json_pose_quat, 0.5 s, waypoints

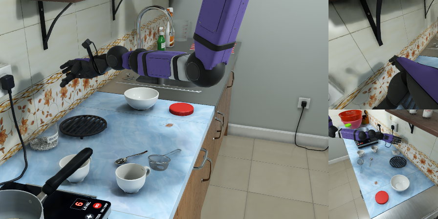R 578 -188 240, 74 45 -51, 51 -86 -1, 93, tips 16 -37 105, 21 131 99, 4 132 103, -13 133 99, -32 124 76. Base. Camera -61 832 645, 24 -88 -40, -96 -27 2
{"arm": {"position": [0.578, -0.188, 0.240], "rotation": [0.137, -0.837, -0.229, -0.477], "gripper": 0.093, "thumb": [0.016, -0.037, 0.105], "index": [0.021, 0.131, 0.099], "middle": [0.004, 0.132, 0.103], "ring": [-0.013, 0.133, 0.099], "little": [-0.032, 0.124, 0.076]}, "base": [0.000, 0.000, 0.000]}

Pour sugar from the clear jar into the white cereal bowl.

{"arm": {"position": [0.578, -0.188, 0.191], "thumb": [0.015, -0.037, 0.106]}}
